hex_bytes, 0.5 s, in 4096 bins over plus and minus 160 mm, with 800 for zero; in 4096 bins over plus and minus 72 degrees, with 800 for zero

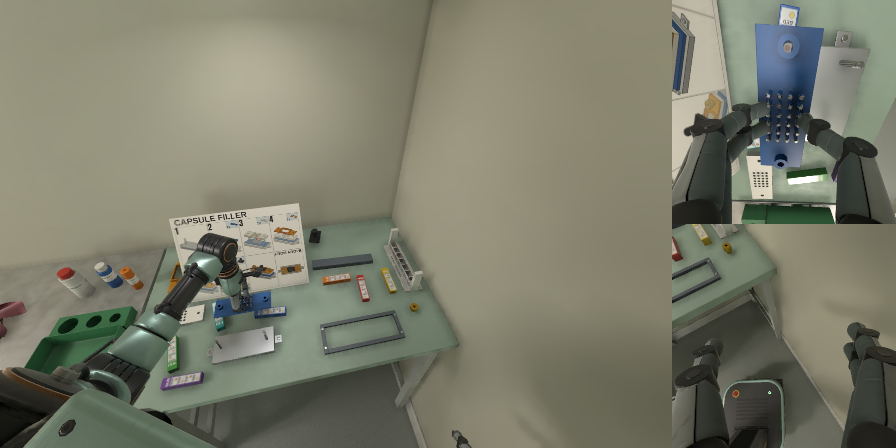R 313 661 71, 22 73 65, 95 0 -32, 126, tips 0 -75 146, 12 74 147, -12 74 147. L -287 710 429, 1 100 0, 21 0 -98, 28, tips 0 23 145, 12 -22 146, -12 -23 146. Base. Camera 823, 0 67 74, 100 0 0

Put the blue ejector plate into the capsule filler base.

7FC7FE7F980080080000080080080080080080080080080078AB9C7DB80F7F37FFE4B800800800800800800800800800800800800
